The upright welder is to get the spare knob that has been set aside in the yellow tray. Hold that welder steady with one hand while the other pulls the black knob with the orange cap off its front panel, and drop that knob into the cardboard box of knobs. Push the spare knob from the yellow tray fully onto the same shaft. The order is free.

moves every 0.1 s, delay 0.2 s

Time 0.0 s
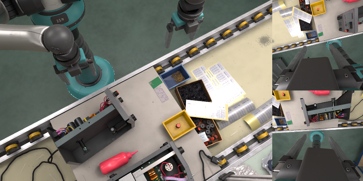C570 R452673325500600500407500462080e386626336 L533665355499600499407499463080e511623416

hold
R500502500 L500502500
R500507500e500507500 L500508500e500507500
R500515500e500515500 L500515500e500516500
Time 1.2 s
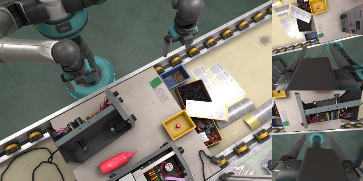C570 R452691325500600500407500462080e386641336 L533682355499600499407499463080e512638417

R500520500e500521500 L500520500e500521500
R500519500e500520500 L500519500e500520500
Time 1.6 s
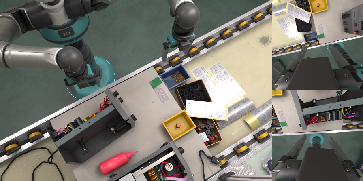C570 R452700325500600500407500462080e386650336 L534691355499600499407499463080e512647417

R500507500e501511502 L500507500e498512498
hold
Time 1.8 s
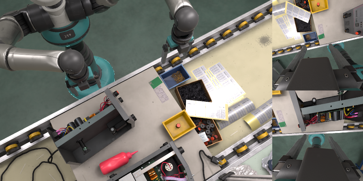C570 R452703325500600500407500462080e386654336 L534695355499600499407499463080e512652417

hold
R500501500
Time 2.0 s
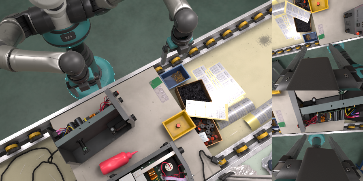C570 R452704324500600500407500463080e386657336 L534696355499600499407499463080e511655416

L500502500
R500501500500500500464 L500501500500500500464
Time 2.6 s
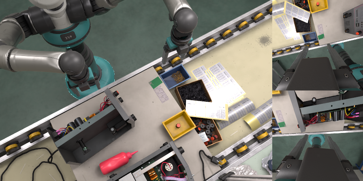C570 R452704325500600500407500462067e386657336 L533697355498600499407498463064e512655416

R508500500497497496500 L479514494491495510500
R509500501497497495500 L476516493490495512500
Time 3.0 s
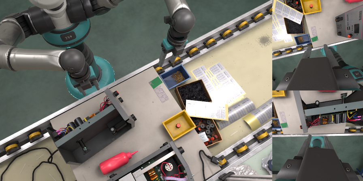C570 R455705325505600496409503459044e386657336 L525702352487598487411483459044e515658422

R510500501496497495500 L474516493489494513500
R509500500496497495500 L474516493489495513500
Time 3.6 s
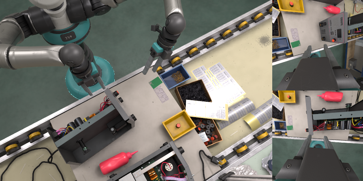C570 R461704325517598489413509452044e384656336 L509712347463585461426448457044e522673436

R507502501496497495500 L476515493489494512500
R506503500496497495500 L476514493489494513500
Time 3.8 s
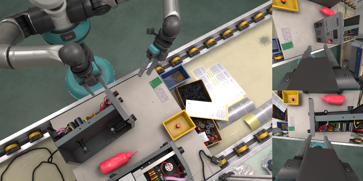C570 R463705325521597487414511450044e383657336 L503716346457577453433438459044e524679439

R506504499496497495500 L477514493489495513500
R506504500496497495500 L479512492489495513500
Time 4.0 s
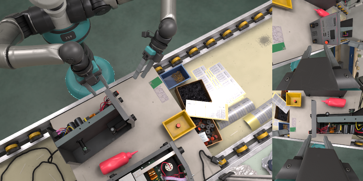C570 R464705325525596484416513448044e382657336 L498719344453569445441429462044e525687443

R505503501497497495500 L481510491489495513500
R504502501497497496500 L484509490489495512500
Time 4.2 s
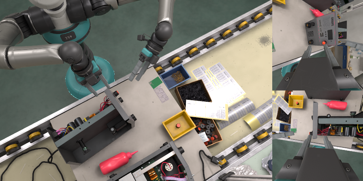C570 R466706325529594482417515445044e381657335 L493722342449559438449421466044e525695446

R503502501498498497500 L486508490489495512500
R503501500499499498500 L487506490489495513500
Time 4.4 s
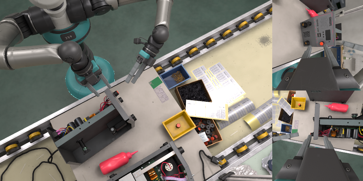C570 R467706325532593481419516443044e380657335 L489724340446549431459414471044e525701448

L488505491490495512500
R501501500 L490505492491495510500
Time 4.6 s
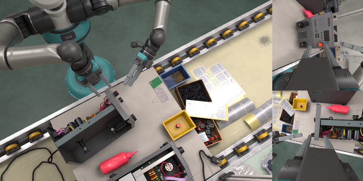C570 R467707326534592480420517442044e379658334 L487725338446541427465410475044e524706450

L493504494493496507500
L496502495496498505500
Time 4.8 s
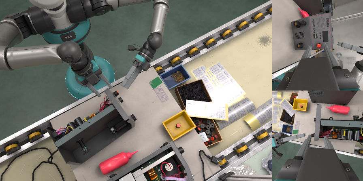C570 R468707325535591480421517442044e379658334 L484727336446528421477404483044e523709451

L497501498498500503500e500503500
hold
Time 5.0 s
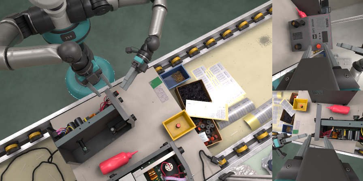C570 R468707326535591480421517442044e379658334 L483728335447522418481403486044e523713451

L500500500500500500500
hold
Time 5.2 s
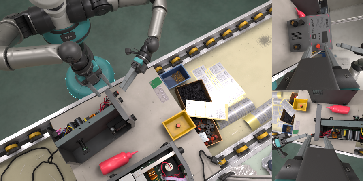C570 R468707326535591480421517442044e379658334 L482728334446519418484402488044e522714451

R500500500500500500496 L500500500500500500496
R501502499 L499500499
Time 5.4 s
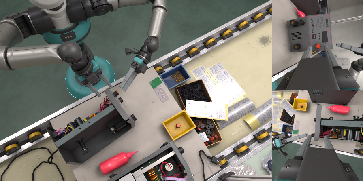C570 R468707326535591480421517442044e379658334 L482728334446519418484402488044e523713451

R502505499499500500489e501499501 L498500499
R505511497e503501500 L496501497
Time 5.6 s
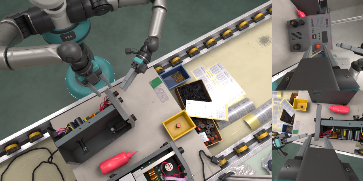C570 R468707326535591480421517442040e379658334 L482728334446519418484402488040e523713451

R507515497e505505497 L494501495e501503493
R508518496e506507496 L493500493500500501500
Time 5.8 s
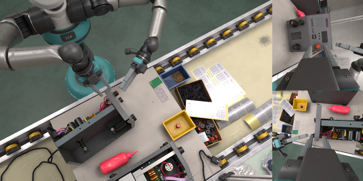C570 R468708325535591479421517442032e379658334 L482728334446519418484402488040e523713450

R507518496e506507496 L493500494500501501500
R506514497500499499500e504506497 L494501496
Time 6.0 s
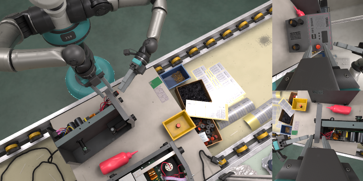C570 R470712324535591479421517442031e381659334 L480728332446519418484402488040e523714449

R503508497 L496501496
R501504499
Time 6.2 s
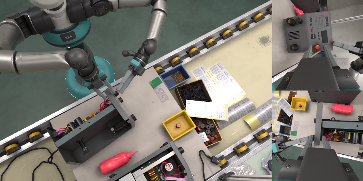C570 R472716324535591479421517442031e382661333 L479728331445519418484402488040e523715447

hold
hold
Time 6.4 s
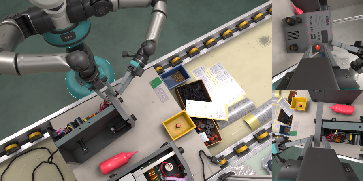C570 R472717323536591479421518441031e383661333 L478728331445519418484402488040e524715446

R500500500500500500468
hold
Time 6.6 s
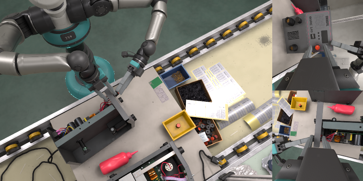C570 R472718323536591479421518441031e383662333 L478728331445519418484402488040e524715446

hold
hold
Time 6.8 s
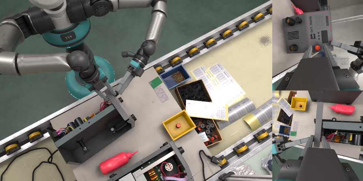C570 R472718323536591479421518441024e383662333 L478728331445519418484402488040e524715446

hold
R499500499499500501500
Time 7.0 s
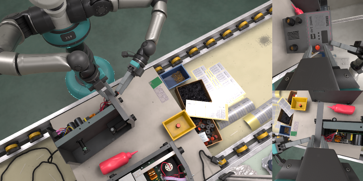C570 R472718323536591480421518441021e383662333 L478728331445519418484402488040e524715446

hold
hold
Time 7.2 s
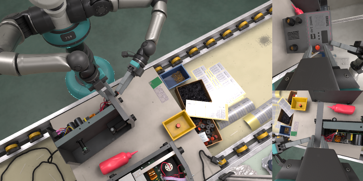C570 R472718323536591480421518441021e383662332 L478728331445519418484402488040e524715446

hold
hold
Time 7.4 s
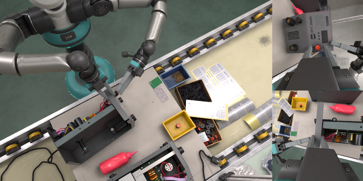C570 R472718323536591480421518441021e383662332 L478728331445519418484402488040e524715446

L499500499501500501489
L497500498502499502500
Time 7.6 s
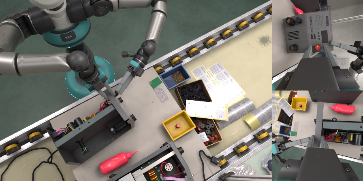C570 R472718323536591480421518441021e382662332 L478728331445519418484402488040e524715446

L495501496504499503500
L494502496504499503500
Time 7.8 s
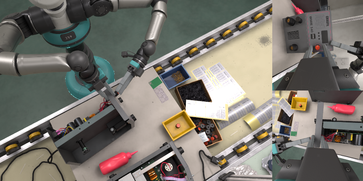C570 R472718323536591480421518441021e382662332 L478728330445519418485402488037e524715446

L496501496504499503500
L497501497
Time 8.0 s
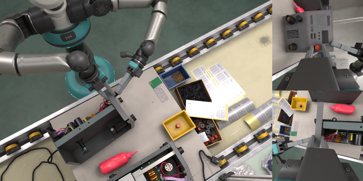C570 R472718323536591480421518441021e382662332 L477729329446520418488402484029e524715445

R500500500 L498501498501500501500
hold
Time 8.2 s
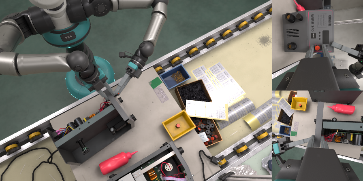C570 R472718323536591480421518441021e382662332 L476729329446521419489402482029e525714443

hold
L500499500500500500471
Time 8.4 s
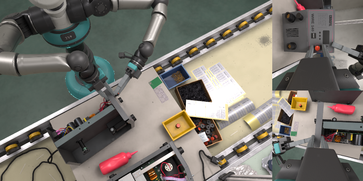C570 R472718323536591480421518441021e382662332 L476729328446521419490402481029e525715443

hold
hold
hold
